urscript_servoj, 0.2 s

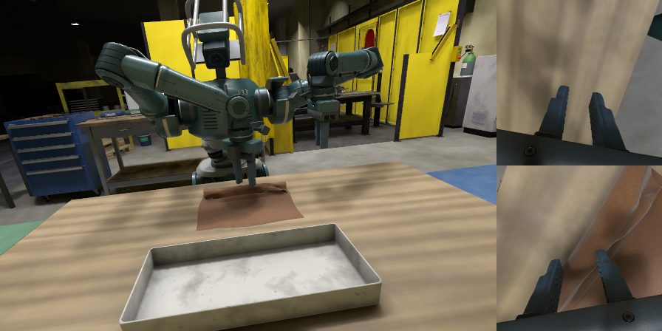R joints 120 10 -115 109 -67 64 -43, 358 9 900, 1 0 -100, 77 64 1, 39. L joints 130 59 -114 122 -68 89 -37, 364 238 983, 0 0 -100, -99 10 0, 25. Torso joints 308. Base. Camera 1004 -79 1172, -93 14 -33, 18 98 -9
servoj([2.0891, 0.1757, -2.0025, 1.8992, -1.1634, 1.1255, -0.7441]) # right
rq_move(165) # right
servoj([2.2647, 1.0234, -1.9928, 2.1261, -1.1847, 1.5511, -0.6480]) # left
rq_move(198) # left
set_torso([0.308])
set_base([0.000, 0.000, 0.0000])

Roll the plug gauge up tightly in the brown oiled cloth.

servoj([2.0540, 0.1830, -2.0192, 1.7822, -1.1523, 1.1609, -0.8601]) # right
